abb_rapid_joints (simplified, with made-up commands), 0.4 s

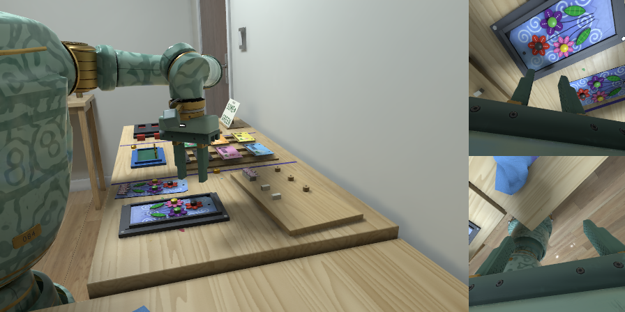R joints 162 59 -121 128 158 -109 96, 385 -255 1025, 0 0 -100, 0 -100 0, 110. L joints 96 49 -81 129 126 -117 22, 418 180 862, 0 -1 -100, -99 12 0, 39. Torso joints 199. Base. Camera 702 -398 1103, -30 90 -31, 95 30 -3
T_ROB_R: MoveAbsJ [161.9,59.1,-121.2,128.4,157.9,-108.9,96.2], v10, fine, tool0;
T_ROB_R: g_MoveTo 110.0;
T_ROB_L: MoveAbsJ [96.4,49.0,-81.4,129.0,126.1,-116.6,21.6], v10, fine, tool0;
T_ROB_L: g_MoveTo 38.7;
Set_torso [198.8];
Set_base [0.0,0.0,0.0];

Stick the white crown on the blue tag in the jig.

T_ROB_L: MoveAbsJ [95.6,56.9,-79.0,120.7,126.6,-117.0,23.0], v200, fine, tool0;
Set_base [0.1,0.1,0.0];
